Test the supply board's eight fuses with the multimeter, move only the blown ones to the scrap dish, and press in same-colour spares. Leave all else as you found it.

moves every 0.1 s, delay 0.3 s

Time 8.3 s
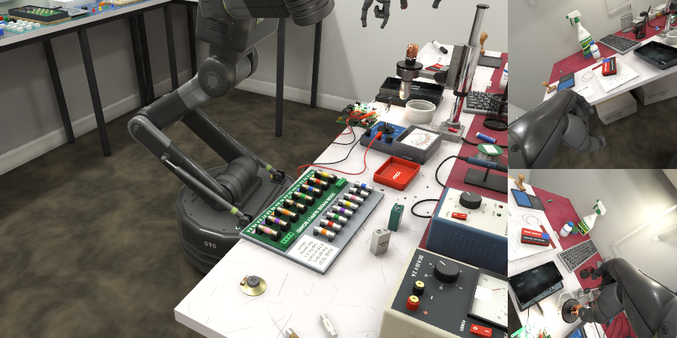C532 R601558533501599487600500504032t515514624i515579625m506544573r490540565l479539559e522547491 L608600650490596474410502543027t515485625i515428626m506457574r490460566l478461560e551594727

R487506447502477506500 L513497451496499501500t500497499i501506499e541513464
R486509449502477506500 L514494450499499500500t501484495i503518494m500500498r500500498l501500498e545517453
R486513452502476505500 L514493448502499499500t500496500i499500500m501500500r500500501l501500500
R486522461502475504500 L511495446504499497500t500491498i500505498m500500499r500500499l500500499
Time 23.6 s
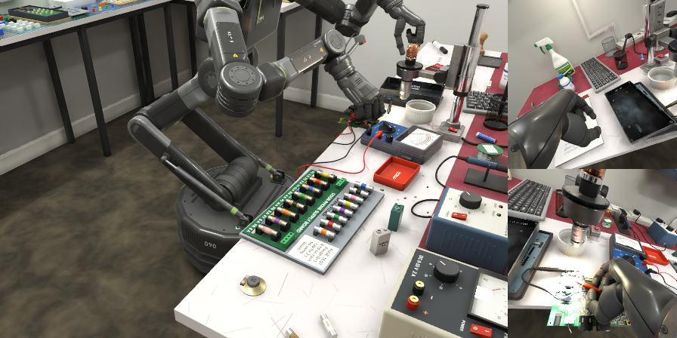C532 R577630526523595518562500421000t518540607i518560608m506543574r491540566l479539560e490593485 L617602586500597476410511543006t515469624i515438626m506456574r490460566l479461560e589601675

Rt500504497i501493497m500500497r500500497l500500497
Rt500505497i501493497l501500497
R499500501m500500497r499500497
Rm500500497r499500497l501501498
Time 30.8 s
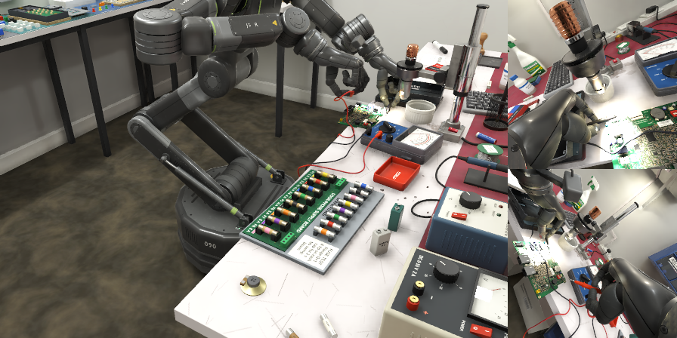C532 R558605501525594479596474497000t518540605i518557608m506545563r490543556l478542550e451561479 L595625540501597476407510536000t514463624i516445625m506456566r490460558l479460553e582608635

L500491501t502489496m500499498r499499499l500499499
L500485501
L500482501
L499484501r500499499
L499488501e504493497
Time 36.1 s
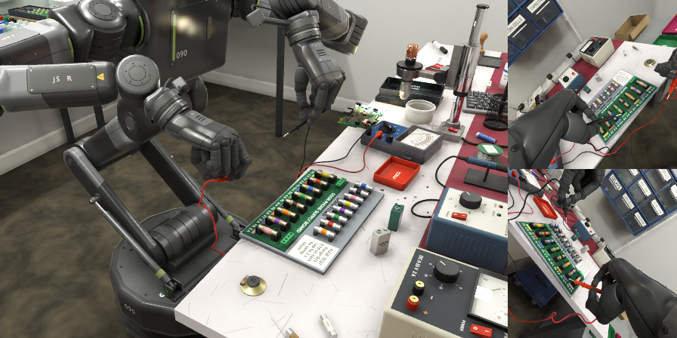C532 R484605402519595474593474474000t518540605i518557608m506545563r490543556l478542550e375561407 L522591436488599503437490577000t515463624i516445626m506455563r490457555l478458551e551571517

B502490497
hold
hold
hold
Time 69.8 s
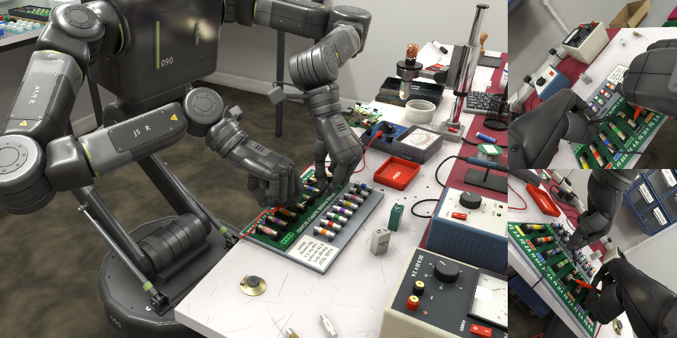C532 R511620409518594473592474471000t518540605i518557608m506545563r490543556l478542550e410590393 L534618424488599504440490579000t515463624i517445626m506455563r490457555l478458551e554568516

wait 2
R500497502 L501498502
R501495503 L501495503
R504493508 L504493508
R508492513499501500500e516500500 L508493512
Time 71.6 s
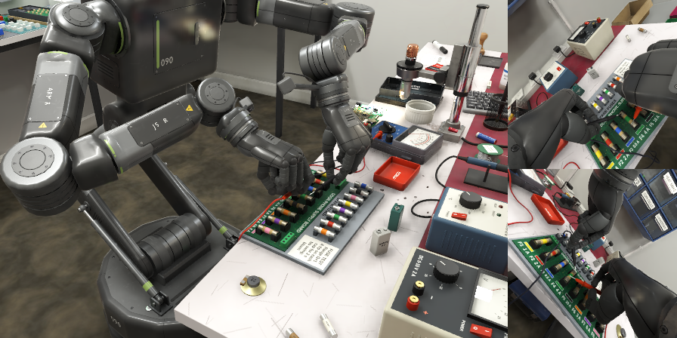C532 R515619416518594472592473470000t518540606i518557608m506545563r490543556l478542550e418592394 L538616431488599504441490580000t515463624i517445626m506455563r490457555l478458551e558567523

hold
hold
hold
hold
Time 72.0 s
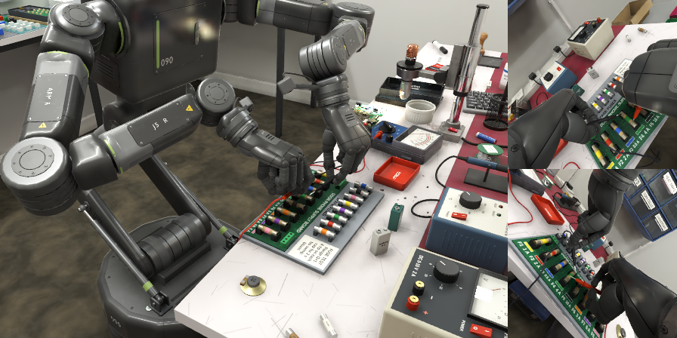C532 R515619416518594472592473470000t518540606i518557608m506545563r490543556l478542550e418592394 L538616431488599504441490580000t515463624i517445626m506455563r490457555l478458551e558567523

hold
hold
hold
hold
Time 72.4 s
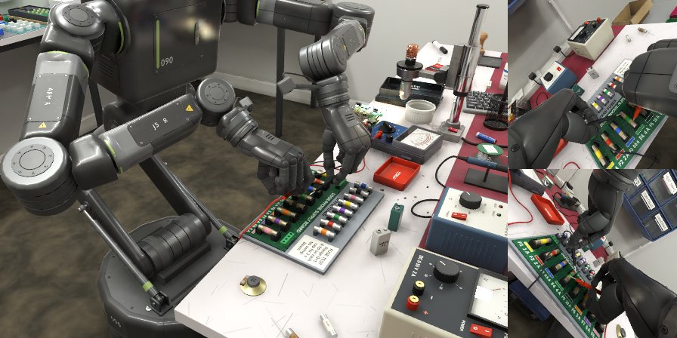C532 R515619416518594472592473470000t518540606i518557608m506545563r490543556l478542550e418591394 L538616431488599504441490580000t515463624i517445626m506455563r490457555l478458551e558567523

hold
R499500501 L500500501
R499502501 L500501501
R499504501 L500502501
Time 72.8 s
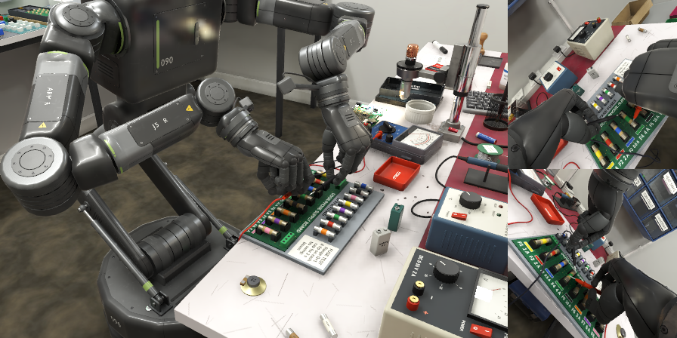C532 R515619416518594472592473470000t518540606i518557608m506545563r490543556l478542550e418591394 L538616431488599504441490580000t515463624i517445626m506455563r490457555l478458551e558567523

R499504501 L500502500
R499503501 L500502500
R499502501
hold
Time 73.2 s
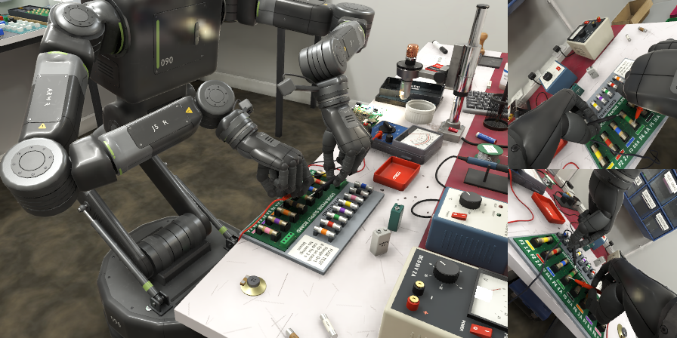C532 R515620416518594472592473470000t518540606i518557608m506545563r490543556l478542550e418592394 L538617431489599504441490580000t515463624i517445626m506455563r490457555l478458551e558568523

hold
hold
hold
hold
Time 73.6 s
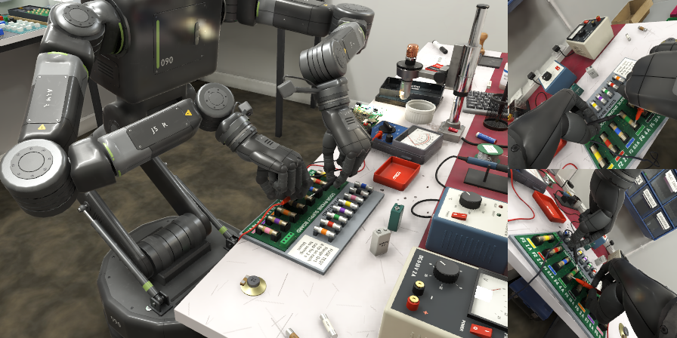C532 R515621416518594472592473470000t518540606i518557608m506545563r490543556l478542550e417593395 L538618430489599504441490580000t515463624i517445626m506455563r490457555l478458551e557568523

hold
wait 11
R500497501 L500497502
R501495503 L501495503
R504493507500501499500 L504494508
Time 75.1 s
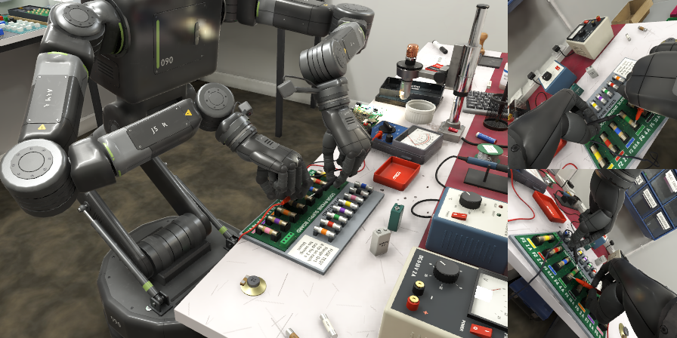C532 R515621416518594472592473470000t518540606i518557608m506545563r490543556l478542550e417593395 L538618430488599504441490580000t515463624i517445626m506455563r490457555l478458551e557568523

R507493512 L507494512
R509496515 L509496515
R509498515 L509498515
R506500511500501500500 L506500511500499500500
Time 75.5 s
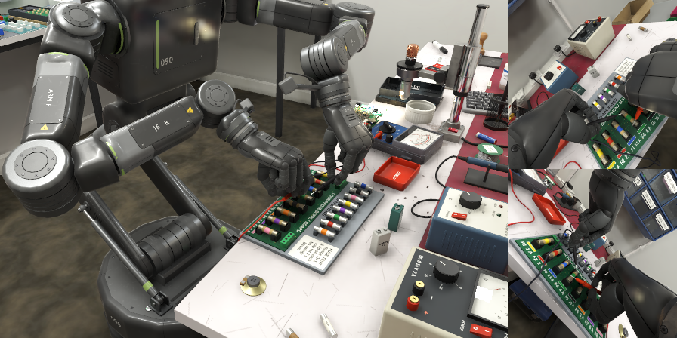C532 R516620417519594472591473469000t518540606i518557608m506545563r490543556l478542550e418593395 L539617432489599504441490580000t515463624i517445626m506455563r490457555l478458551e558568524

R503500506 L503499506
hold
hold
hold
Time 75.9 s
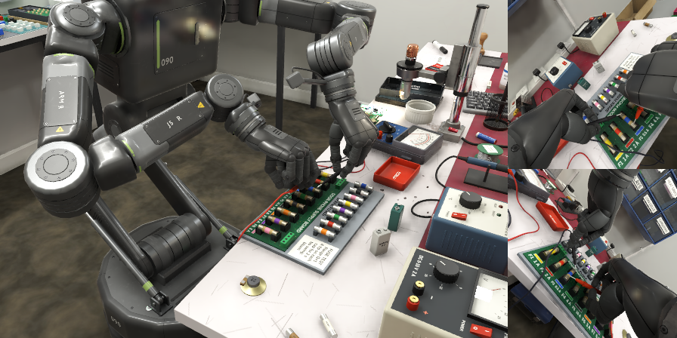C532 R519619422519594472591473469000t518540606i518557608m506545563r490543556l478542550e425595397 L543616437489599504440490580000t515463624i517445626m506455563r490457555l478458551e560568530

hold
hold
hold
hold
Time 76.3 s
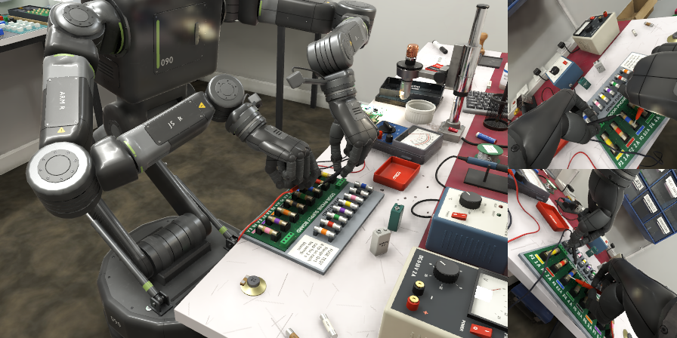C532 R519619422518594472591473469000t518540606i518557608m506545563r490543556l478542550e425595397 L543616437489599504440490579000t515463624i517445626m506455563r490457555l478458551e560568530

L499499501
hold
hold
hold
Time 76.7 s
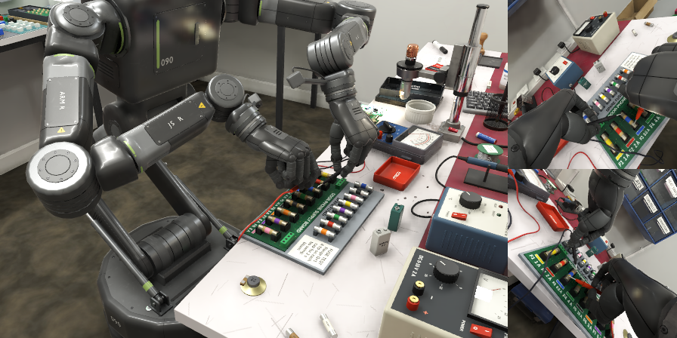C532 R519620422518594472591473469000t518540606i518557608m506545563r490543556l478542550e425595397 L543616437489599504440490579000t515463624i517445626m506455563r490457555l478458551e560568530

hold
R500499501 L500500501
R500500500 L500501501e501497501
R500502500 L500502501
R500503500 L499501500
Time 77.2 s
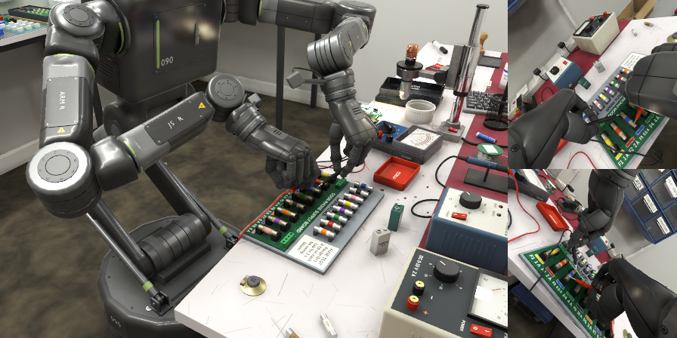C532 R519619422518594472591473469000t518540606i518557608m506545563r490543556l478542550e425595397 L543616437489599504440490579000t515463624i517445626m506455563r490457555l478458551e560568530

R500502501 L499501500
R500501501 L499501501
hold
hold
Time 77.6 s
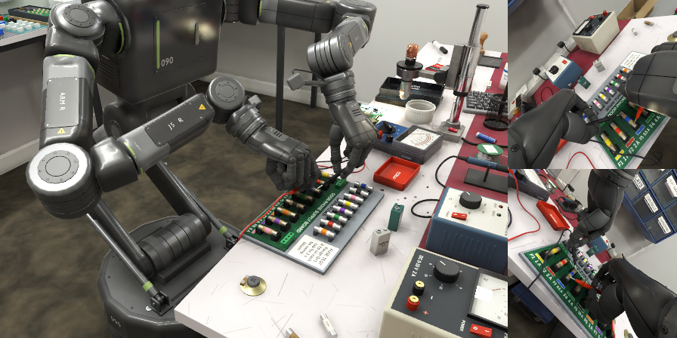C532 R519620422518594472591473469000t518540606i518557608m506545563r490543556l478542550e425596397 L543617437489599504440490579000t515463624i517445626m506455563r490457555l478458551e560567530

hold
hold
hold
hold
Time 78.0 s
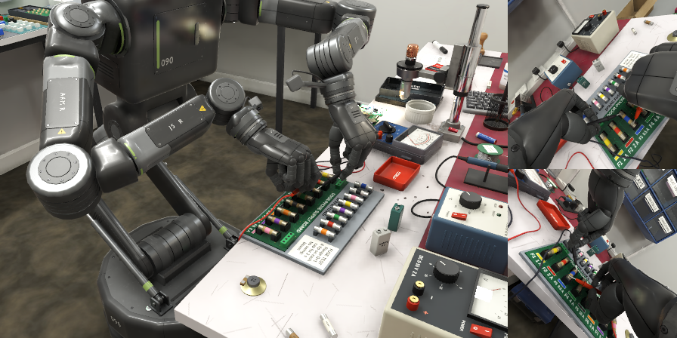C532 R519621422519594472591473469000t518540606i518557608m506545563r490543556l478542550e425596397 L543618437489599504440490579000t515463624i517445626m506455563r490457555l478458551e560567530

hold
hold
hold
hold
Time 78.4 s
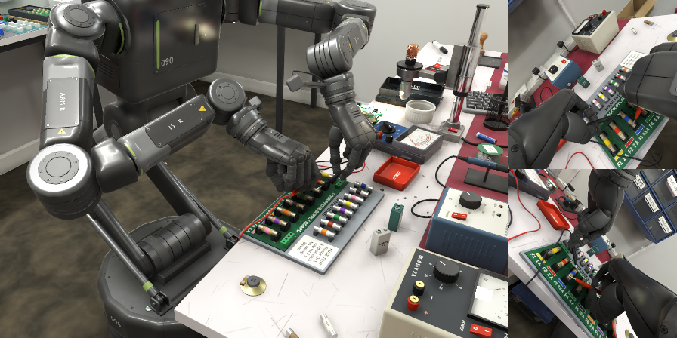C532 R519621422518594472591473469000t518540606i518557608m506545563r490543556l478542550e425596397 L543618437489599504440490579000t515463624i517445626m506455563r490457555l478458551e560567530

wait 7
R500497501 L500497501
R501495502 L501495502
R504493507 L505493507
R507494512e515499503 L508494512
R509496515e518500504 L509495515
R509498515 L509498514
R507499511 L506499510
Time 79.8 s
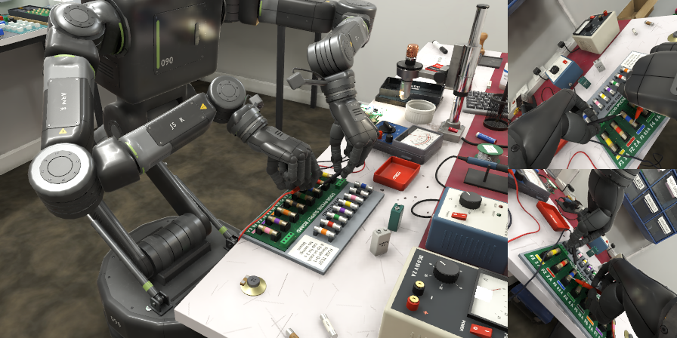C532 R520620423518594472591473468000t518540606i518557608m506545563r490543556l478542550e426596397 L543616438489599504440490579000t515463624i517445626m506455563r490457555l478458551e561567531

R503500506 L503499505
L501499502
L500499501
hold
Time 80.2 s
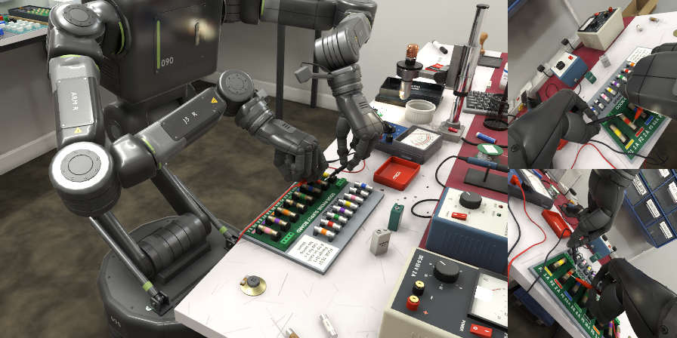C532 R524619428518594472591473469000t518540606i518557608m506545563r490543556l478542550e433596399 L547616443489599504440490579000t515463624i517445626m506455563r490457555l478458551e562567537

hold
hold
hold
hold
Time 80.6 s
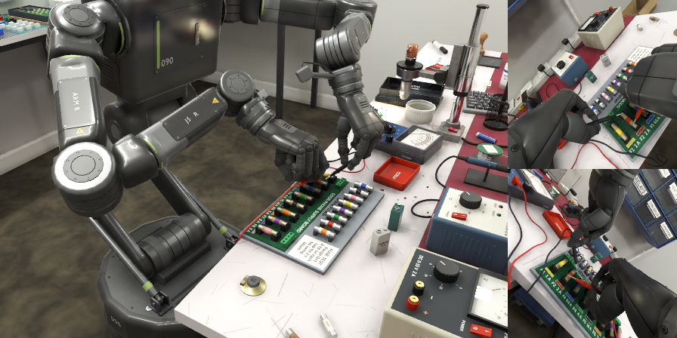C532 R524619428518594472591473469000t518540606i518557608m506545563r490543556l478542550e433597399 L547616443489599504440490579000t515463624i517445626m506455563r490457555l478458551e562567537

hold
hold
hold
hold
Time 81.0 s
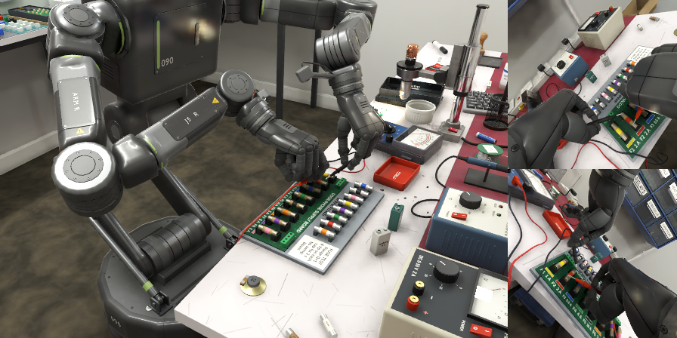C532 R524619428518594472591473469000t518540606i518557608m506545563r490543556l478542550e433597399 L547616443489599504440490579000t515463624i517445626m506455563r490457555l478458551e562567537

hold
R500500501 L499500501
R499501501 L499501501
R499503501 L499503501
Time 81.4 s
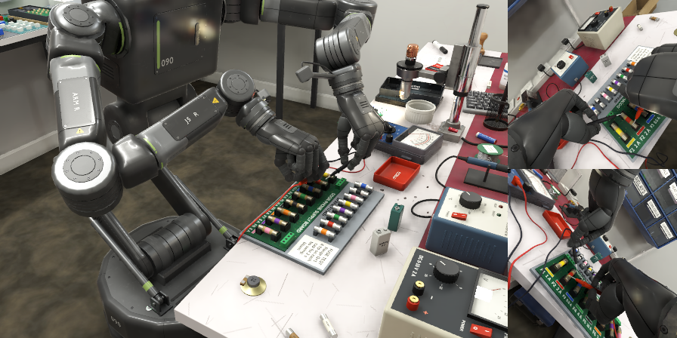C532 R524619428518594472591473469000t518540606i518557608m506545563r490543556l478542550e433597399 L547616443489599504440490579000t515463624i517445626m506455563r490457555l478458551e562567537

R499503500 L500503500
R499503500 L500503500
R499502500
L499500501
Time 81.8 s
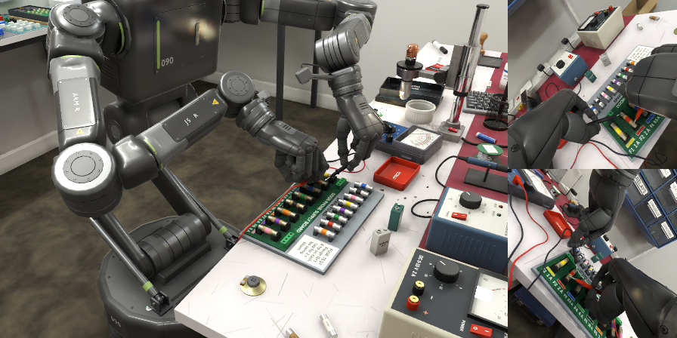C532 R524621429518594472591473469000t518540606i518557608m506545563r490543556l478542550e433597399 L547617443489599504440490579000t515463624i517445626m506455563r490457555l478458551e562567537

hold
hold
hold
hold
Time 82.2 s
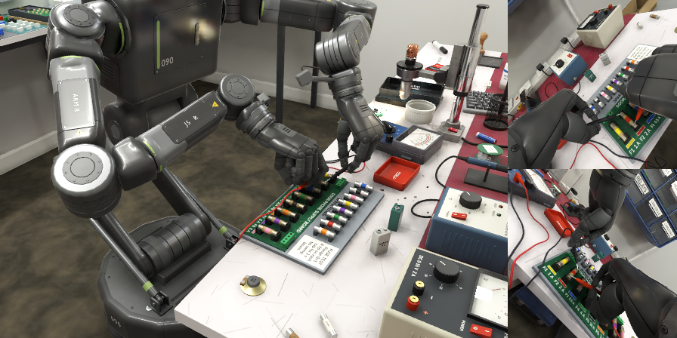C532 R524621428519594472591473469000t518540606i518557608m506545563r490543556l478542550e432598400 L547617443489599504440490579000t515463624i517445626m506455563r490457555l478458551e562568537

hold
hold
hold
hold
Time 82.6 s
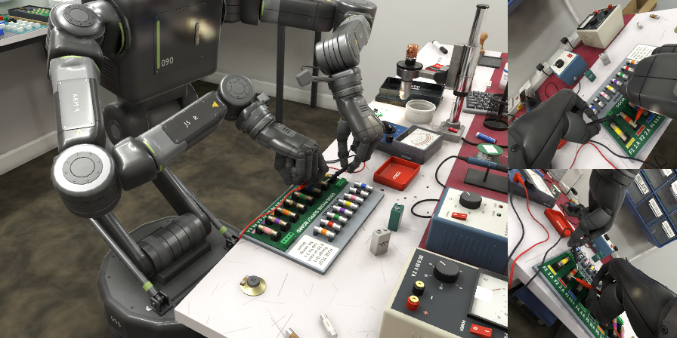C532 R524622428518594472591473469000t518540606i518557608m506545563r490543556l478542550e432598400 L547618443489599504440490579000t515463624i517445626m506455563r490457555l478458551e562568537

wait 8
L499500501
hold
hold
hold
R499500500
hold
hold
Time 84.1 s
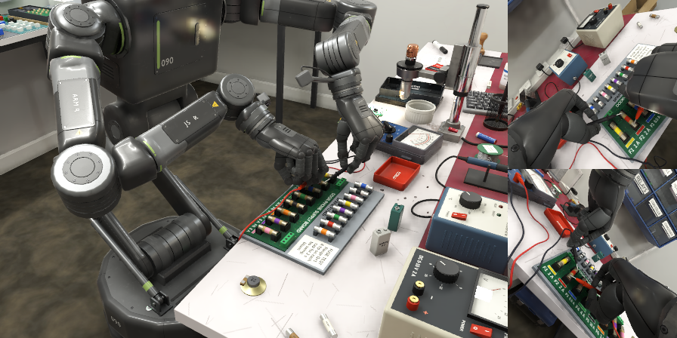C532 R524621428518594472591473469000t518540606i518557608m506545563r490543556l478542550e432598400 L547618443489599504440490579000t515463624i517445626m506455563r490457555l478458551e562568537

hold
hold
L499499500
hold
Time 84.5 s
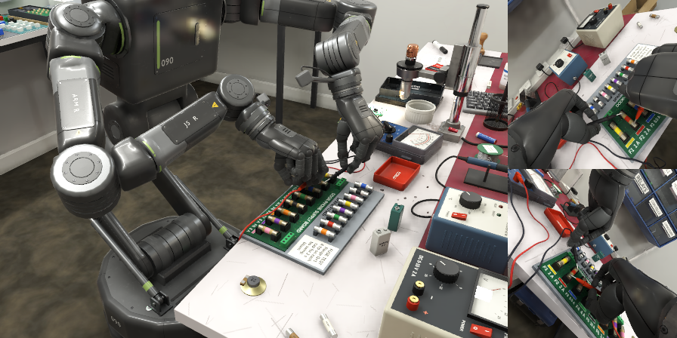C532 R524622428519594472591473469000t518540606i518557608m506545563r490543556l478542550e432598400 L547618443489599504440490579000t515463624i517445626m506455563r490457555l478458551e562568537

hold
hold
hold
R500497501 L500497501
R501495503 L501495502
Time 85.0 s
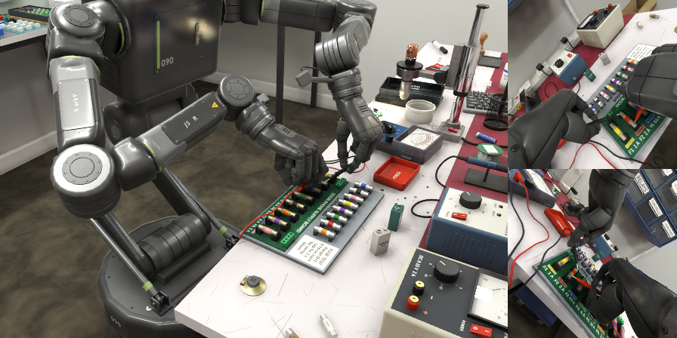C532 R524622428518594472591473469000t518540606i518557608m506545563r490543556l478542550e432598400 L547618443489599504440490579000t515463624i517445626m506455563r490457555l478458551e562568537

R504493507 L504493507
R507493512 L506494511
R509495515500501499500 L509495514
R509497515 L509497514
R506499512 L506499510
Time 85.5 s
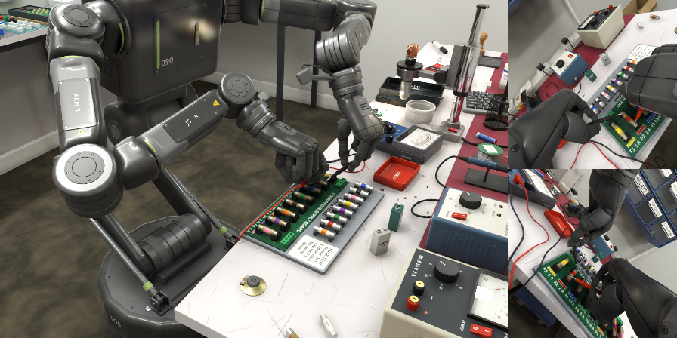C532 R525620430518594472591473468000t518540606i518557608m506545563r490543556l478542550e435598401 L548616445489599504440490579000t515463624i517445626m506455563r490457555l478458551e563567540

R503499506499500500500 L502500506
hold
R499499500
L499499500t502493498
